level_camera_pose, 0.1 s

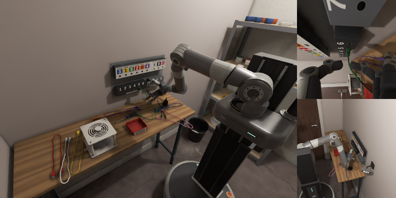R 26 564 1011, -100 7 -1, 7 100 -2, 18, tips 0 -22 158, 30 115 165, 0 19 160, -30 125 156. Base. Camera 1562, 4 55 84, 100 -7 0
R507641503400507499507600498018t500500500i500500500m500500500r500500500 B500500500

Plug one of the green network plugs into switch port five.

R510640501400507499507600498018i500505496
